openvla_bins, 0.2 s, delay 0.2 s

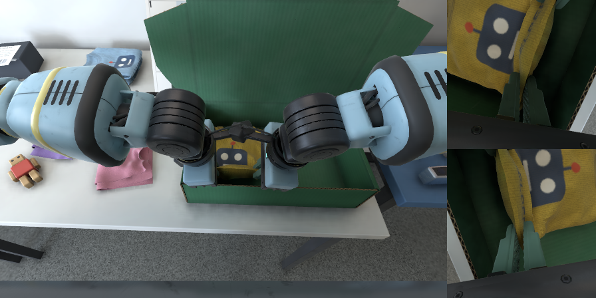R 77 48 474, -19 36 91, 6 -93 37, 7. L -22 43 477, 18 36 92, 3 93 -37, 6. Base. Head 0 54. Camera 1258, 0 -58 -81

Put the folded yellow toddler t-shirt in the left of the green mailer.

128 132 128 124 128 128 12 128 132 128 124 129 129 9 128 128 128 128 128
